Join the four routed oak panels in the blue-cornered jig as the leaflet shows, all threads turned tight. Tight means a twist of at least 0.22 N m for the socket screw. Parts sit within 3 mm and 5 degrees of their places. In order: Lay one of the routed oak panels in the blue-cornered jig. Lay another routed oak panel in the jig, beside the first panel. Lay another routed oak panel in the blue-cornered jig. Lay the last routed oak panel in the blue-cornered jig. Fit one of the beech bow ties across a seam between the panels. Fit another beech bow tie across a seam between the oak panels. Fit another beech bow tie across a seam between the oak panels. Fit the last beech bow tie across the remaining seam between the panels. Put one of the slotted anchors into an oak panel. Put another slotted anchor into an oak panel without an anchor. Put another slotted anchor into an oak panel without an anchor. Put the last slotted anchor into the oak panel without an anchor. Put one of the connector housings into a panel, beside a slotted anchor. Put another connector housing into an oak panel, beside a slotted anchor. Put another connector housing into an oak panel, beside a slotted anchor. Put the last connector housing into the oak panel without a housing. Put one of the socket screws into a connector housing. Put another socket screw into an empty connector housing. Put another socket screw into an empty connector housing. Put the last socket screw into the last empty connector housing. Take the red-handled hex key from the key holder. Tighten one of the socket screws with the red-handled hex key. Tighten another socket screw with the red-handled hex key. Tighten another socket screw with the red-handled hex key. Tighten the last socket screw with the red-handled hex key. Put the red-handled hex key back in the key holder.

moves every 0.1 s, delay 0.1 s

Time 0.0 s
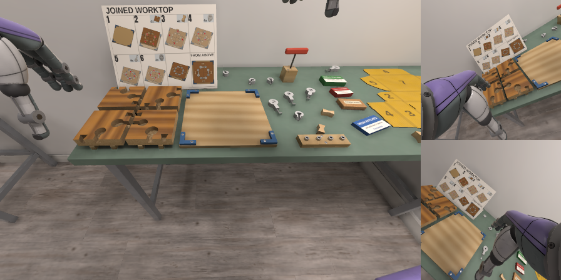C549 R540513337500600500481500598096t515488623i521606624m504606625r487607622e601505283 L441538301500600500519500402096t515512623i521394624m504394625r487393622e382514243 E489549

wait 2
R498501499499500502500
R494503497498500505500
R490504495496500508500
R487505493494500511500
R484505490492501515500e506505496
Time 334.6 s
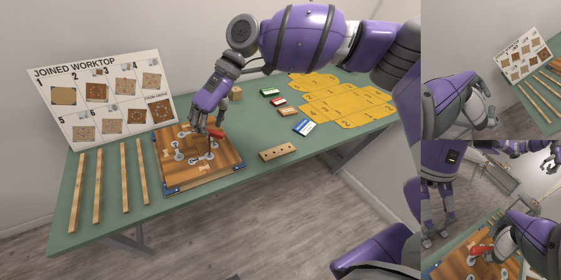C549 R501580330500600500428500431033t515523625i521571625m504571625r488572621e580527314 L376526270500600500537500407012t518472606i518434608m506457574r490460565e380524189 E478549

R501511501501485499500
R501513500501494499500
R501512500
R499509500500513500500
R498505499500530500500e524499490
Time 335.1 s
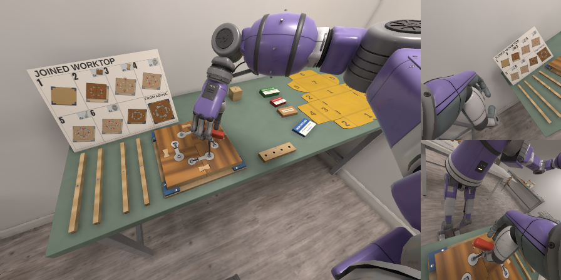C549 R501586330500600500450500414033t515523625i521571625m504571625r488572621e573530317 L376526270500600500537500407012t518472606i518434608m506457574r490460565e380524189 E478549

R498501498500541500500e531495486
R497500497500547500500
R496500498500547500500
R495499499501546501500e522490485
R495499500501543501500
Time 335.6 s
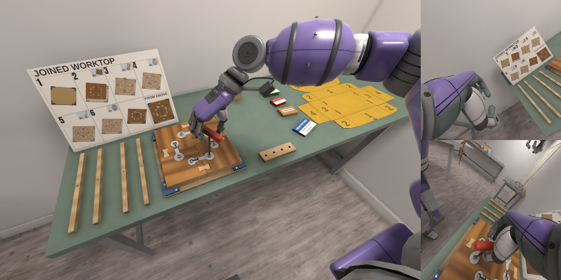C549 R500587329501600500405501470033t515523625i521571625m504571625r488572621e587528310 L376526270500600500537500407012t518472606i518434608m506457574r490460565e380524189 E478549

R496499500500540501500
R496500500500539500500
R496500501500539500500
R496500503500540501500
R497500504500543501500
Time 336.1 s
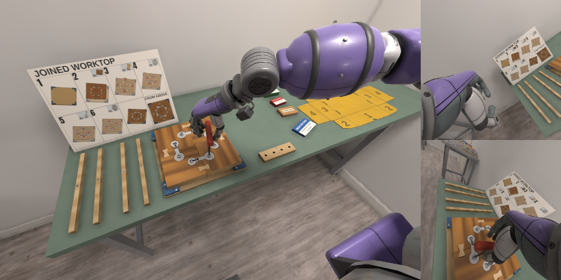C549 R497587329501600500410501543033t515523625i521571625m504571625r488572621e591524307 L376526270500600500537500407012t518472606i518434608m506457574r490460565e380524189 E478549

R497499504501546500500
R497499505501549500500
R498500505500550500500e457498521
R499500505500551500500e453497520
R501500505501549499500e453500517
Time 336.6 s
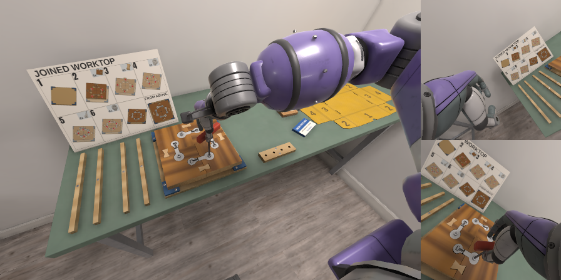C549 R496587331500600499475501597033t515523625i521571625m504571625r488572621e577525315 L376526270500600500537500407012t518472606i518434608m506457574r490460565e380524189 E478549

R502501505500549499500e454499513
R502501504499549499500e454484508
R502499503500545499500e457473503
R502499502500536499500e467474499
R502499501500525499500e478483498
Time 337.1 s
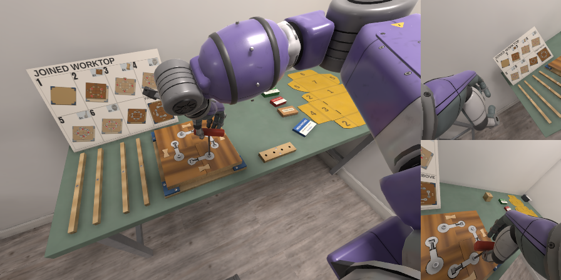C549 R497587334500600500559500581033t515523625i521571625m504571625r488572621e554519321 L376526270500600500537500407012t518472606i518434608m506457574r490460565e380524189 E478549

hold
hold
R500500500500500500500
hold
hold
R499497500500488500500
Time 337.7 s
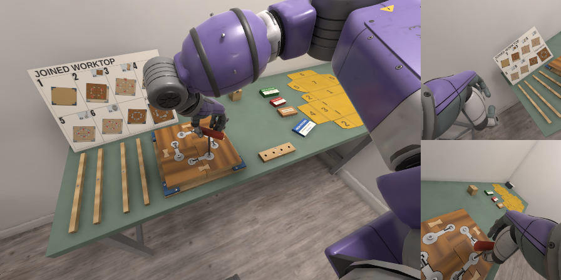C549 R497587334500600500575500566033t515523625i521571625m504571625r488572621e548516321 L376526270500600500537500407012t518472606i518434608m506457574r490460565e380524189 E478549

R499493499500475500500
R499488497499464500500
R498486496499456500500e535486492
R498488496500452501500e542489489
R499492496500452501500
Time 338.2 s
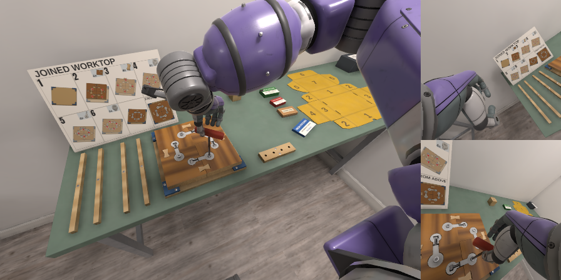C549 R496583333500600500533500594033t515523625i521571625m504571625r488572621e559512319 L375526270500600500537500407012t518472606i518434608m506457574r490460565e380524189 E478549

R500496495500452500500
R501498495500451500500e548508483
R502501496499452500500e543509482
R503500497499452500500e537509482
R503500497499456501500
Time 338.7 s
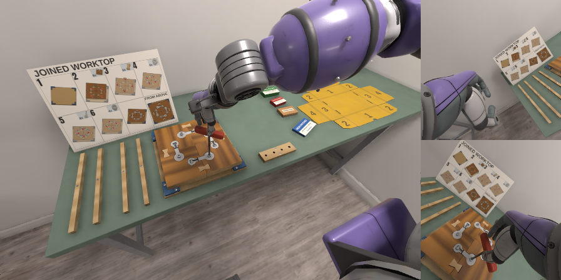C549 R496580330501600500445501583033t515523625i521571625m504571625r488572621e583513310 L376526270500600500537500407012t518472606i518434608m506457574r490460565e380524189 E478549

R503500498499460501500
R503501499500463501500
R503500500500464501500
R503500500500464500500e499518504
R504500500500460500500e493526509
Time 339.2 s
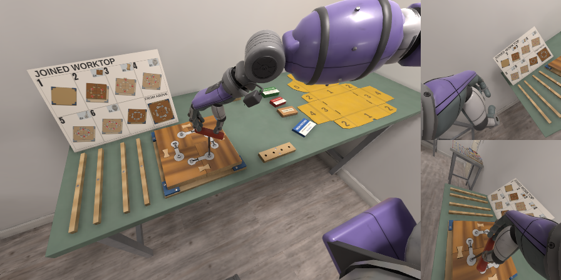C549 R498580329500600500403500523033t515523625i521571625m504571625r488572621e592517306 L376526270500600500537500407012t518472606i518434608m506457574r490460565e380524189 E478549

R505501500500454500500e486524513
R504500501500451500500e477513516
R504501501500450500500e469508519
R503501502500456500500e468504517
R502504501500462500500
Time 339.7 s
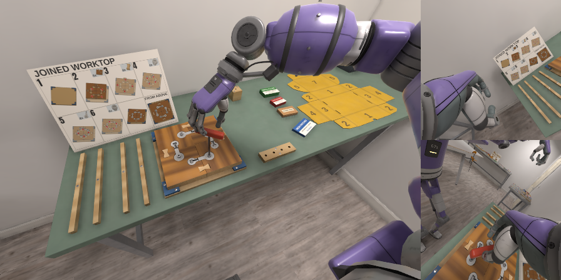C549 R500580330500600500418500443033t515523625i521571625m504571625r488572621e583526313 L376526270500600500537500407012t518472606i518434608m506457574r490460565e380524189 E478549

R501506501500474500500
R501512501500485499500
R501513501
R500512500
R499509499500512500500e510500496
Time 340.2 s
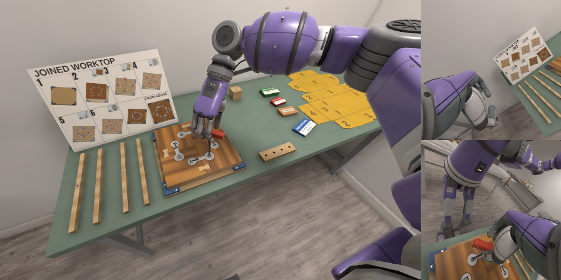C549 R501584330500600500449500414033t515523625i521571625m504571625r488572621e573530317 L376526270500600500537500407012t518472606i518434608m506457574r490460565e380524189 E478549

R498504498500529500500e524497490
R498501498501542500500e533496485
R497501498501547500500
R496500498500548500500
R496499499500546501500e522490485
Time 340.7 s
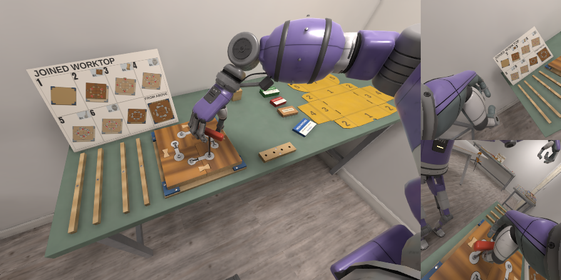C549 R500587329501600501411501454033t515523625i521571625m504571625r488572621e585529312 L376526270500600500537500407012t518472606i518434608m506457574r490460565e380524189 E478549

R496499500500543501500
R496499500500539501500
R496500500500538500500
R496500501500539500500
R496500503500540501500
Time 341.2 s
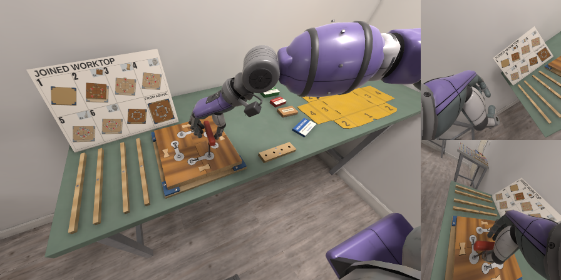C549 R498587329501600500405501530033t515523625i521571625m504571625r488572621e592524307 L376526270500600500537500407012t518472606i518434608m506457574r490460565e380524189 E478549

R497500504500543501500
R497500504500547500500
R497500505500549500500
R498500505501549500500e458499521
R499500505501550499500e454498521
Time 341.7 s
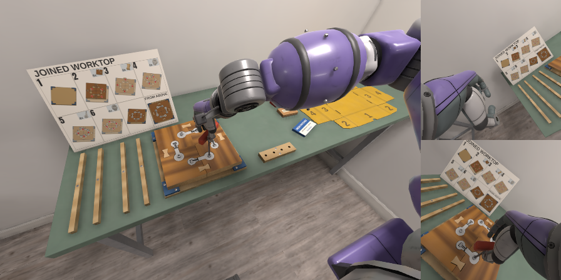C549 R496587331500600499457501590033t515523625i521571625m504571625r488572621e582526313 L376526270500600500537500407012t518472606i518434608m506457574r490460565e380524189 E478549

R500500505500550499500e451500517
R501501505500549499500e455498513
R502500504500550499500e453484508
R503501503500545499500e457474503
R502499503500537499500e468475500
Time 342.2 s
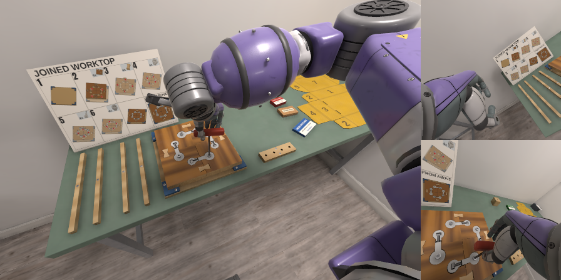C549 R497588333499600500545501589034t515523625i521571625m504571625r488572621e558523321 L376526270500600500537500407012t518472606i518434608m506457574r490460565e380524189 E478549

R502500501499525499500e479485499
hold
R501499500500502500500
R501500500500500500500
R500500500
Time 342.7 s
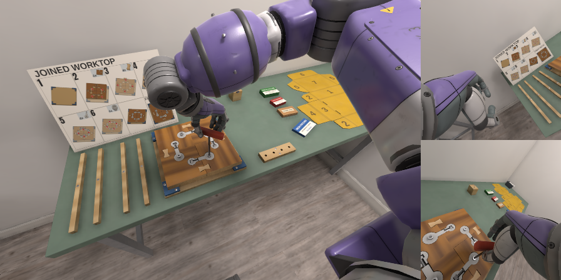C549 R497588334500600500575500566033t515523625i521571625m504571625r488572621e549516321 L376526270500600500537500407012t518472606i518434608m506457574r490460565e380524189 E478549

hold
hold
hold
R499496500500488500500
R498492499500475500500
R498488497500463500500e526487495
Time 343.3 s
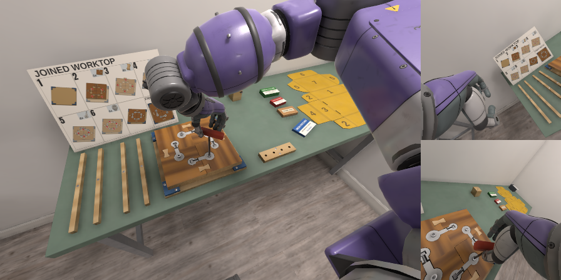C549 R497586334500600500567500574033t515523625i521571625m504571625r488572621e550516321 L376526270500600500537500407012t518472606i518434608m506457574r490460565e380524189 E478549

R498486496500454500500e536487492
R498488495500450500500e544490489
R499491495500449500500e549497486
R500497495499449500500e552505485
R501500495499448500500e551510482
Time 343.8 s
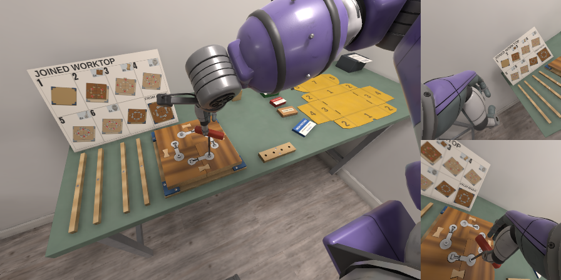C549 R496581332501600500484500599033t515523625i521571625m504571625r488572621e569511316 L376526270500600500537500407012t518472606i518434608m506457574r490460565e380524189 E478549

R502500496499451501500e544511481
R503499497500454501500e535509483
R503501497500458501500
R503501498499461500500
R503500500499463500500
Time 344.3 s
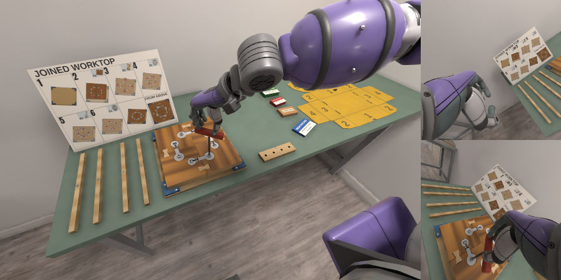C549 R497581329501600500414501552033t515523625i521571625m504571625r488572621e590515307 L376526270500600500537500407012t518472606i518434608m506457574r490460565e380524189 E478549

R503500500500463501500e503512500
R503500500500463501500e501524504
R504500500500461500500e495526508
R505501500500455499500
R504500500500450500500
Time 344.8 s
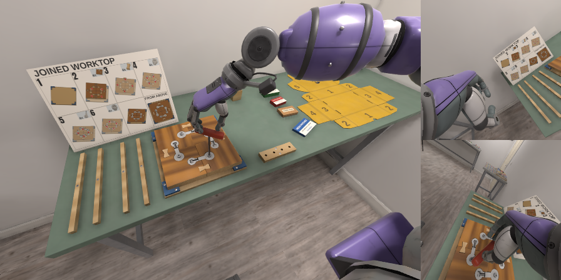C549 R499580329500600500401500484033t515523625i521571625m504571625r488572621e591523307 L376526270500600500537500407012t518472606i518434608m506457574r490460565e380524189 E478549

R504501501499448500500
R503501502500451500500e465504518
R502502502500458500500
R502505502500467499500
R501510501500480499500
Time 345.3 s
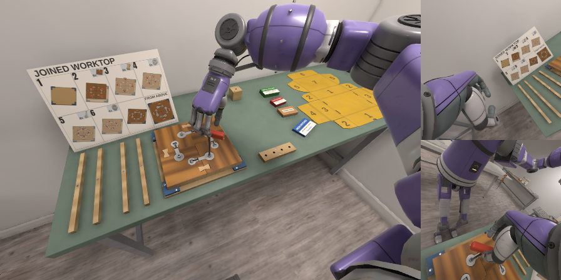C549 R501581330499600499448499414033t515523625i521571625m504571625r488572621e575528317 L376526270500600500537500407012t518472606i518434608m506457574r490460565e380524189 E478549

R501513501501490499500
R501513501501496500500
R501510500e498501501
R500506500
hold
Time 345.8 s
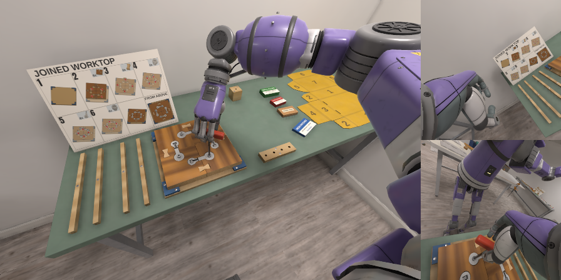C549 R501587330500600500461500408033t515523625i521571625m504571625r488572621e570530319 L376526270500600500537500407012t518472606i518434608m506457574r490460565e380524189 E478549

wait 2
Rt500505500i500497501m500497501r500497500
Rt500506500m500496501r500496500
Ri500495500m500495500r500496500
Rt500505500i500493500m500494500r500496500
Rt500504500i500493500m500494500r500496500
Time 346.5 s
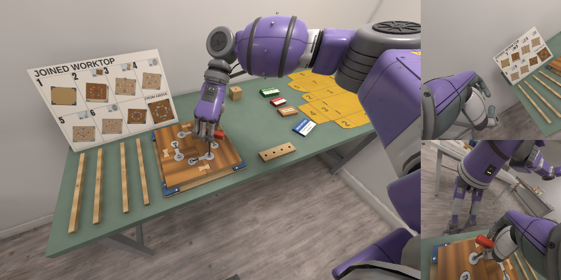C549 R501587330500600500461500408025t515528625i521567626m504567626r488568621e570530319 L376526270500600500537500407012t518472606i518434608m506457574r490460565e380524189 E478549

Rt500504500i500494500m500495500r500496500
Rt500505500i500493500m500494500r500496500
Rt500502499i500497499m500499499r500495500
Rt502519493i499489495m500495497r500492500
R500500500t504535484i499481491m500491495
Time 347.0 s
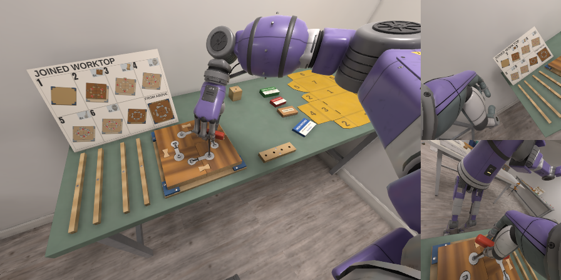C549 R501587330500600500461500408015t515530625i521560626m504561626r488562621e570530319 L376526270500600500537500407012t518472606i518434608m506457574r490460565e380524189 E478549

R500500500500503499500t505542478i498476489m500489495r501494498
R499500499500514500500r501493497
R499501498500526500500i496475489
R498501497500540500500r500494497e532497487
R497501497500549500500
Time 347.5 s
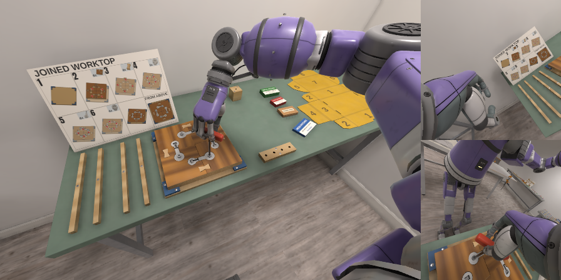C549 R501587330500600500443500418012t517533624i524559626m504559624r488559622e574530317 L376526270500600500537500407012t518472606i518434608m506457574r490460565e380524189 E478549

R496501498500551500500
R496501499500551501500e529491482
R496501499500545501500
R496501500500540500500
R497501501500539500500
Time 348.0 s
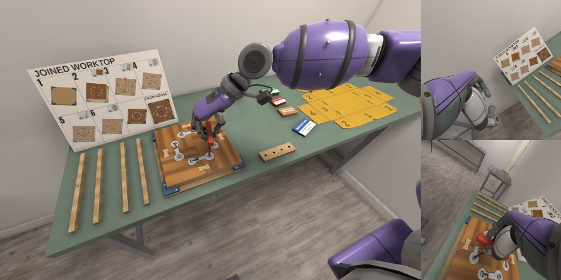C549 R499587329501600500400501494012t517533624i523559626m504559624r487559621e590526308 L376526270500600500537500407012t518472606i518434608m506457574r490460565e380524189 E478549

R497501501500539500500
R497501501500539500500e499512502
R497501502500539500500t503540478i496474487r501495498
R497501504500541500500
R497501504501538500500
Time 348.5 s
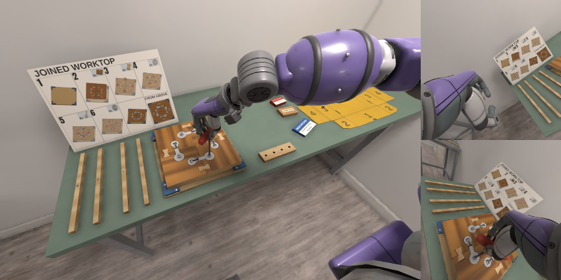C549 R497587330501600499421501561012t516533624i523559626m504559624r487559621e591528308 L376526270500600500537500407012t518472606i518434608m506457574r490460565e380524189 E478549

R498501503501533500500t504540479i497476488m501490496
R499501503500528500500
R500501503500525500500t508541479i497478490r501491496
R500501503500520500500
R500501502500516500500e484498507
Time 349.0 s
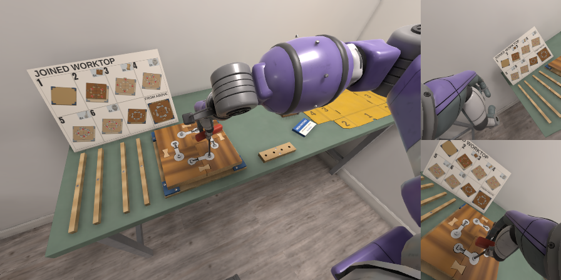C549 R496587331500600500467500594012t511532624i523556625m505561625r488564622e580530314 L376526270500600500537500407012t518472606i518434608m506457574r490460565e380524189 E478549

R500501501500510499500t511542478i496481490r500489496
R500501501
hold
Rt514542478
hold
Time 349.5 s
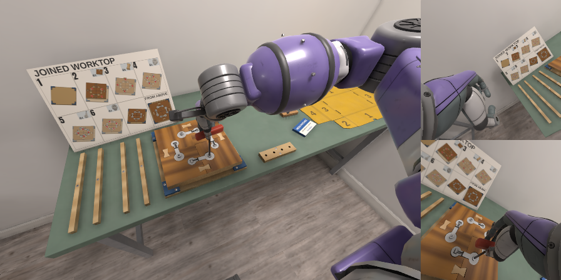C549 R496587331501600500481500598012t510531624i525554624m505561625r488566622e575529316 L376526270500600500537500407012t518472606i518434608m506457574r490460565e380524189 E478549

hold
Rt514543477
R500501501500502501500
R500501501500505501500t515543477i495481490
R500501501500508500500
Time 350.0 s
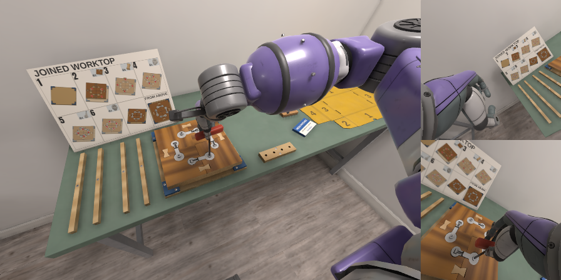C549 R496587332500600500482500598012t511531624i525555624m505561625r488565622e575529316 L376526270500600500537500407012t518472606i518434608m506457574r490460565e380524189 E478549

R500501502500509500500
R501501502500508500500t517543476i499482491
R501501501
R501501501500503500500i500483492r501489495
hold
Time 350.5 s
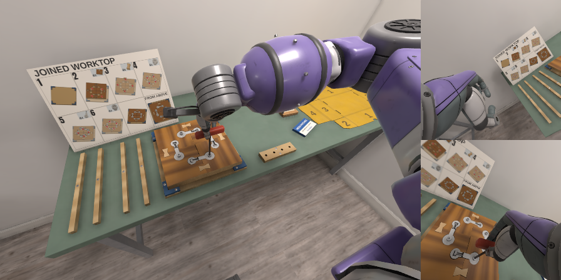C549 R496587332500600500492500600012t510531624i519556624m505561625r487565622e573529317 L376526270500600500537500407012t518472606i518434608m506457574r490460565e380524189 E478549

hold
R500500499500488499500t519543476i502484493r500490496
R501500498500474499500
R502500497500468500500e530498486
R501500497500467501500i502480491r501493498
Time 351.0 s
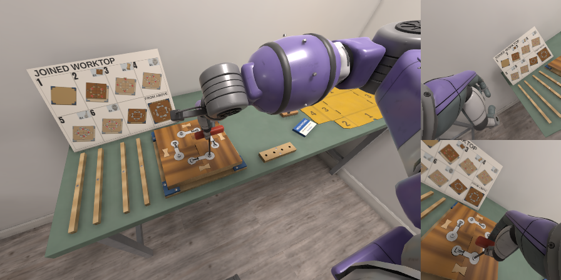C549 R496587331501600500473501596012t514532624i518558625m505561625r487563620e578529315 L376526270500600500537500407012t518472606i518434608m506457574r490460565e380524189 E478549

R500500497500472501500t511540477i502477490r501496499
R500500498500480500500t508539478
R500500499500490500500t505538479i502474489r500500501
R500500499i498472487
Rt501538479
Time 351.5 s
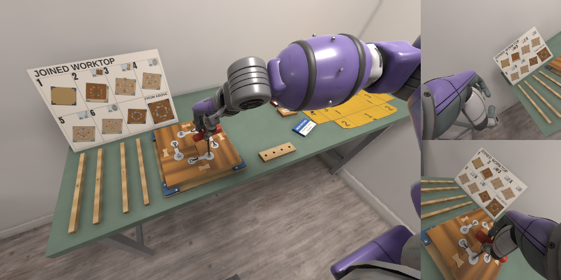C549 R497587331500600500435500576010t524534623i523561626m505558624r488557619e588529310 L376526270500600500537500407012t518472606i518434608m506457574r490460565e380524189 E478549

Rt501537480i501473488r500499500
hold
Rt500537480r500498500
R500500499500499500500
R501500499499494500500
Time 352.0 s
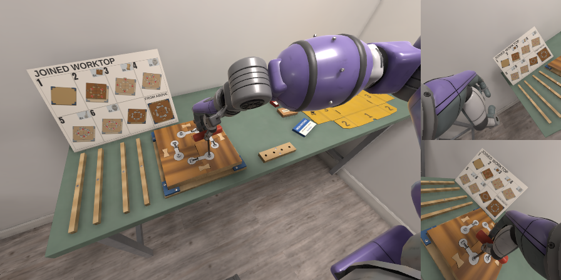C549 R497587330500600500435500576010t523535623i519561626m504558624r488556620e588530310 L376526270500600500537500407012t518472606i518434608m506457574r490460565e380524189 E478549

R501500499499490500500t499537480r500498500
R501499499500492500500
R500497499500495500500t497537480m500493497
R500496499499496500500r500498499
R500495500499497500500
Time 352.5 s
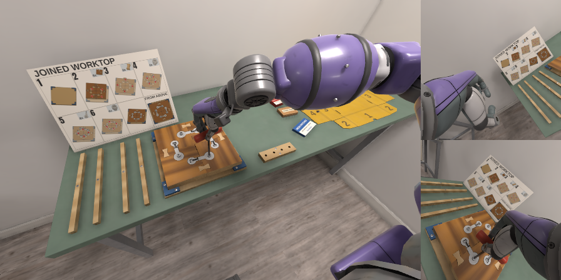C549 R497587330500600501426499567010t522535623i519561626m504558624r488554620e590529308 L376526270500600500537500407012t518472606i518434608m506457574r490460565e380524189 E478549

R501496500500498499500t497537480m501492496r500497499
R501497500500498499500
R500498500t496537480
hold
Rt495537480r501496498
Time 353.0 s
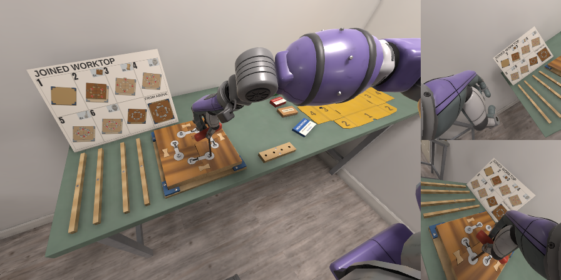C549 R497585330500600500423500564010t521535623i519561626m504558625r488555620e591529308 L376526270500600500537500407012t518472606i518434608m506457574r490460565e380524189 E478549

hold
Rt494536480
hold
R500499500t493534483i501475490m500492497
R499493500t491528488i501479492m500494498r500496498e500493500
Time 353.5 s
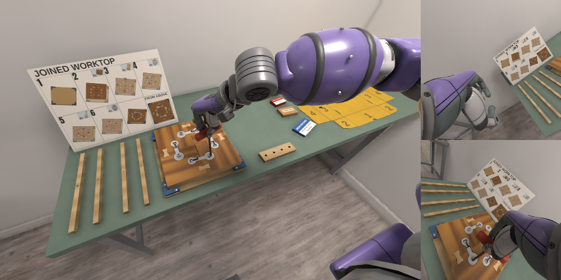C549 R497585330500600500423500564011t520535623i519561626m504559625r488555621e591529308 L376526270500600500537500407012t518472606i518434608m506457574r490460565e380524189 E478549

R497487500500502500500t490524490i502481493m500495498r500497499
R492483500500509501500t490521491i503482494m501496498
R486482501499516501500t492521492i501486495m501497499r501495498
R479481502500523501500t494520492i501489496
R475480502500528501500t496520493i501491497m500498499r501493497
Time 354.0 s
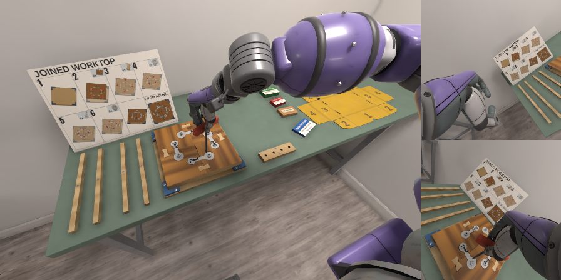C549 R494578330499600500432500573013t513531624i520558625m504560625r487559622e586525311 L376526270500600500537500407012t518472606i518434608m506457574r490460565e380524189 E478549

R472479501500531501500t496519493i500492497e448480519
R470479501500533501500
R471479502500533501500t497518493i500493497m500498499
R473480501501531501500t497518494
R477486501501526501500
